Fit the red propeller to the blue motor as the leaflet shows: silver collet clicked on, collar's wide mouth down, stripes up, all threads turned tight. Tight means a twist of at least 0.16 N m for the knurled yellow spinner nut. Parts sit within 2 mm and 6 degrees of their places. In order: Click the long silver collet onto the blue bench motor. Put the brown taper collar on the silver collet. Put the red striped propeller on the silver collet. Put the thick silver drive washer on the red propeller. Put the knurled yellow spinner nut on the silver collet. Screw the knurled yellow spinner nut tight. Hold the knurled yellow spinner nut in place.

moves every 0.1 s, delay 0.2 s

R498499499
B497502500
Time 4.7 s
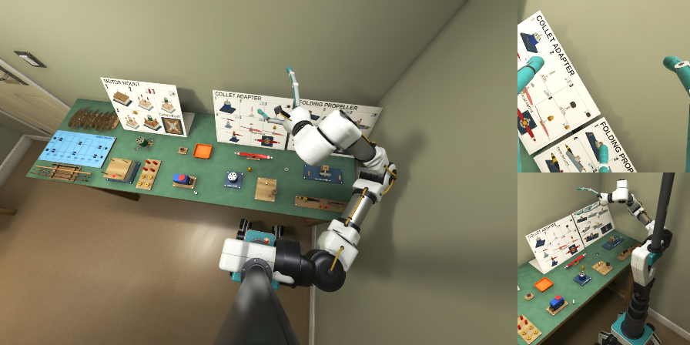C570 R518624365483538591590468530175t500404700i583548700m417548700e603648300

B491509498
B482518496
B473528495
B465535494
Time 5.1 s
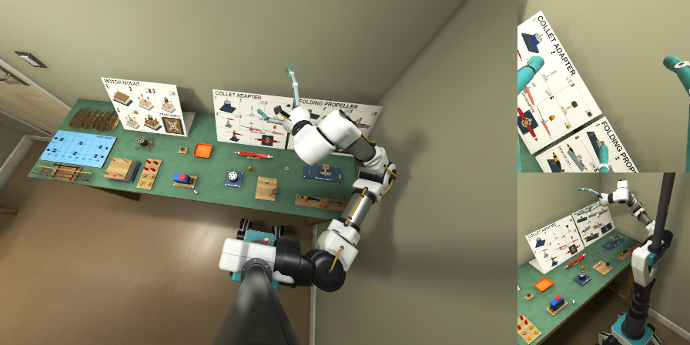C570 R517624365482538591590468531175t500404700i583548700m417548700e601648300

B459541492
B455545491
B452547491
B452546491
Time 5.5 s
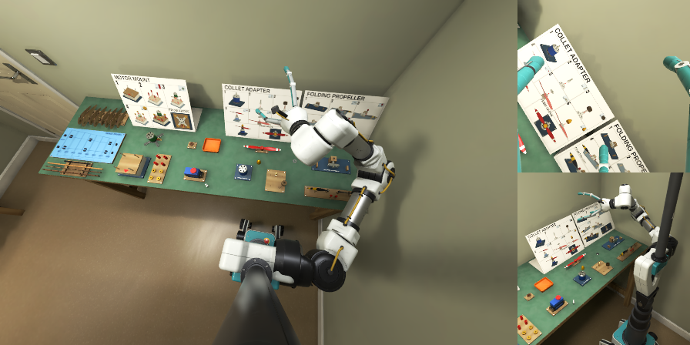C570 R516624365482538591590468531175t500404700i583548700m417548700e601647303

B454544491
B458541492
B463536493
B470529495
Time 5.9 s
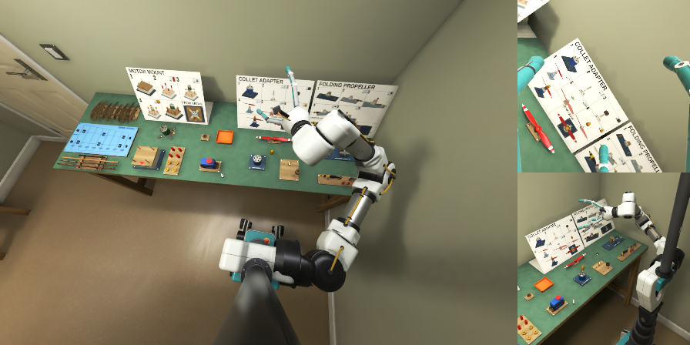C570 R518624365483538591590468531175t500404700i583548700m417548700e605648303

B479520496
B489511498
hold
hold
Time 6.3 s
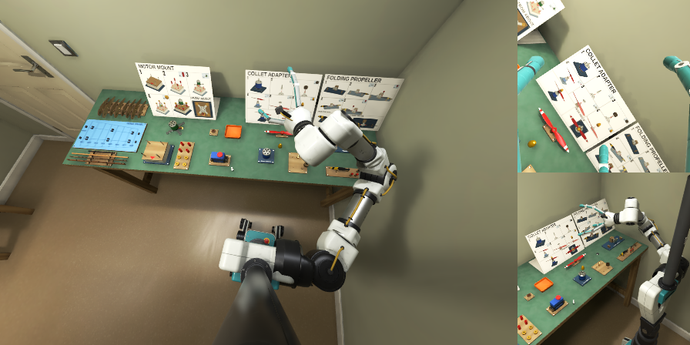C570 R520624365483538591590468530175t500404700i583548700m417548700e607648300

hold
hold
hold
hold
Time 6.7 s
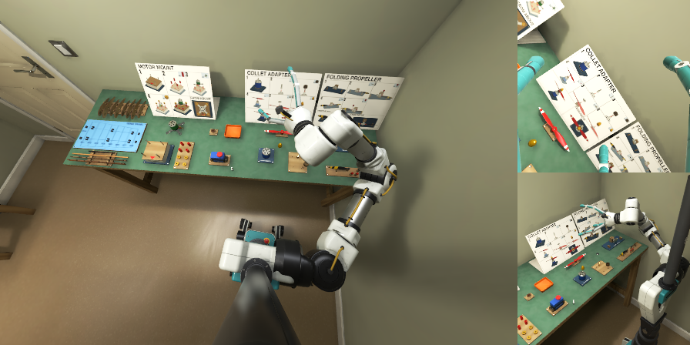C570 R519624365483538591590468530175t500404700i583548700m417548700e604648299

hold
hold
hold
hold
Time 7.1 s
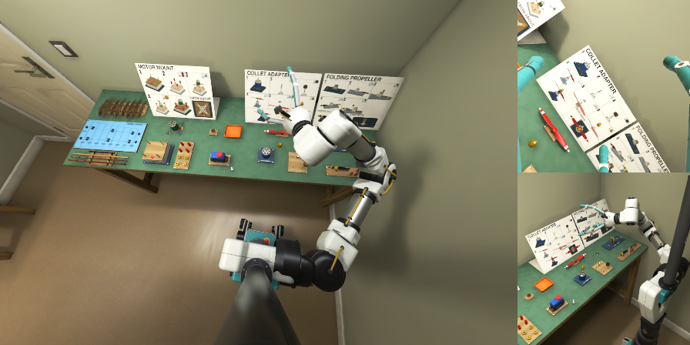C570 R518624365482538591590468531175t500404700i583548700m417548700e603648300

R494504497499500501500t500505500i495497500m505497500
R489511494497500502500t500511500i491495500m509495500
R481523490494500503500t500512500i490494500m510494500
R474533486491500505500t500511500i491495500m509495500
R466542483488500506500t500511500i490495500m510495500e490505508
R462548481487500507500t500511500i491495500m509495500e488504508
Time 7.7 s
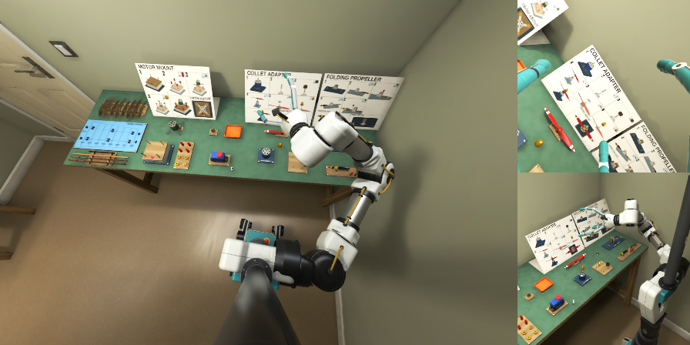C570 R516628363482540590590471531158t500415700i574543700m426543700e601649301

R461551480486501507500t500511500i491494500m509494500e489498507
R460553479486501507500t500511500i491494500m509494500e483506510
R460553480485501506500t500511500i490494500m510494500e484504510
R460553480485501506500t500511500i490495500m510495500e482508511
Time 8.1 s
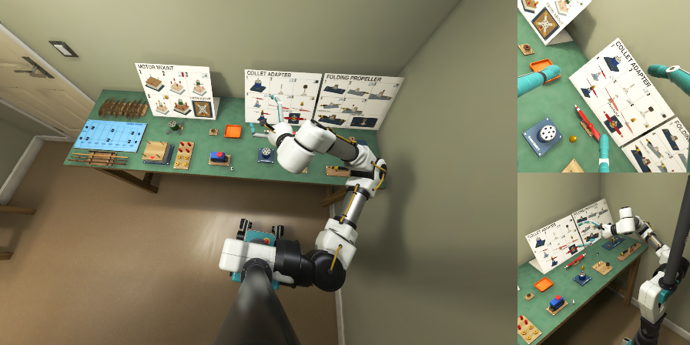C570 R504644357479551584592482534131t500429700i563536700m437536700e596650304

R460552480485501506500t500511500i490495500m510495500e481511511
R461553480485502506500t500511500i490494500m510494500e476522513
R461553480485502506500t500511500i490494500m510494500
R462555481485502506500t500512500i490494500m510494500
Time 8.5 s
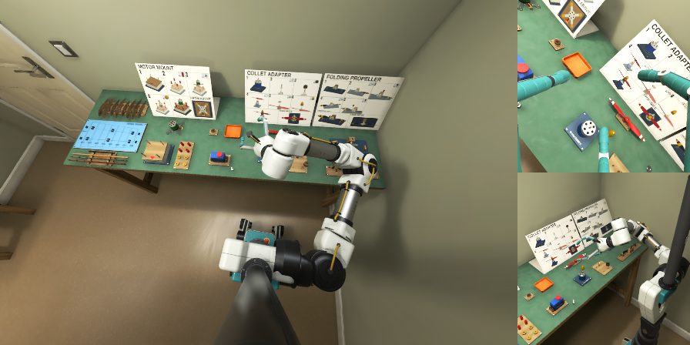C570 R491663350476562575594495535102t500444700i550529700m450529700e589651308

R464556482485502506500t500512500i490494500m510494500
R467558483485503506500t500512500i490494500m510494500
R469559485485503505500t500512500i489494500m511494500
R470559486485503505500t500513500i489494500m511494500
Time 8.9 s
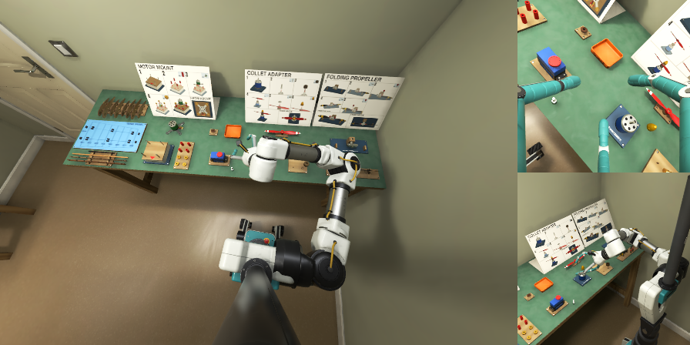C570 R479682343473572563594507532072t500459700i537522700m463521700e579661312

R471559486485503504500t500512500i489494500m511494500
R473557487486503504500t500506500i495497500m505497500e484543493
R476549489488503503500t500503500i495497500m505497500
R481539491491502503500t500505499i495497499m505497499
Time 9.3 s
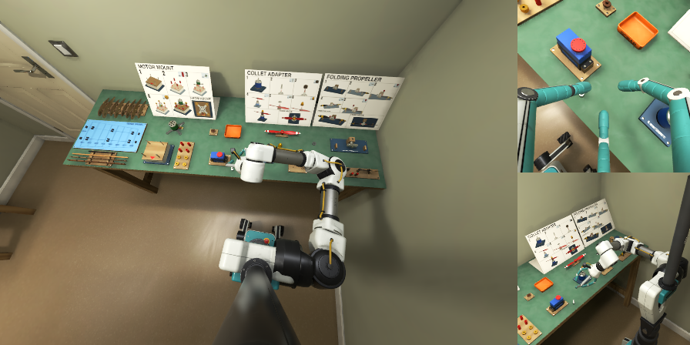C570 R469703337471581551595518526040t500475700i524514700m476514700e572674313

R487524493494501502500t500510497i489493496m511493496
Rt500499500i499500500m501500500
hold
R499500499i505503502m495503502
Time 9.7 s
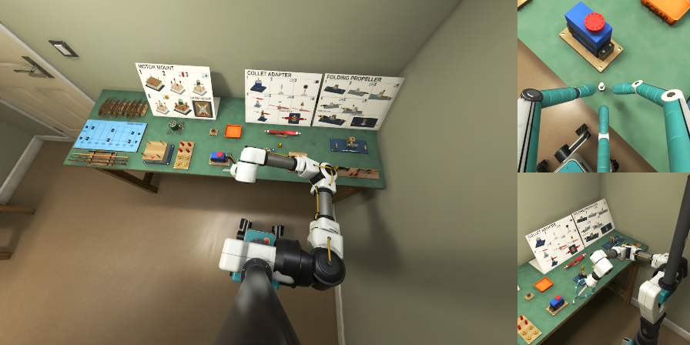C570 R462718334469586541595524521023t500483699i516509698m484509698e568685311

Rt500499500
hold
hold
hold
R498498499
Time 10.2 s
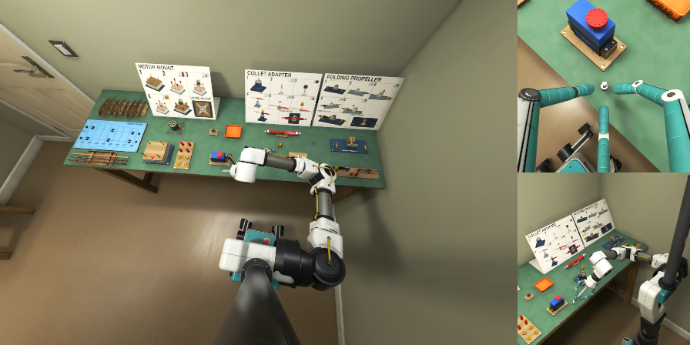C570 R462719333469586541595525521030t500479699i518511699m482511699e568686311

hold
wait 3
R498500501498500498500
R496502503495500496500
R494503506490500492500
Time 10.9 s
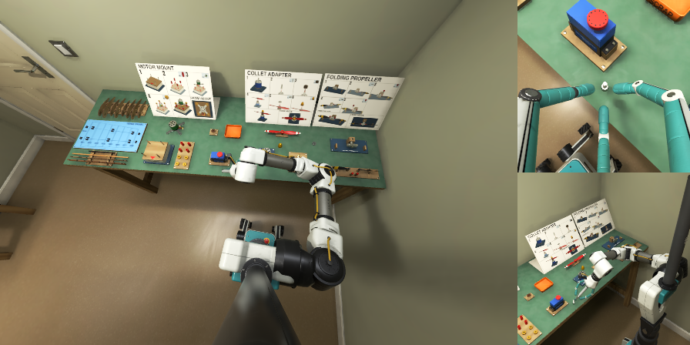C570 R461719333469586541595525521030t500479699i518511699m482511699e567686311

R492505508486500489500
R491506510483500487500
R490508511482500486500e467472513
R490508512481500485500e466465513
